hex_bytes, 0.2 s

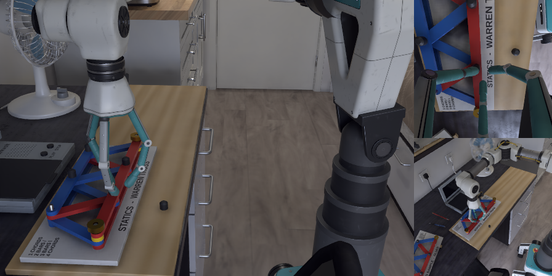R -162 430 686, -1 100 0, 81 0 -58, 22, tips 0 -16 198, 16 9 199, -16 9 200. Base. Camera 513, 0 44 90, 100 0 0

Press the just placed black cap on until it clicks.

8067EE85F800800800DEA800800800800800800800800800800800800
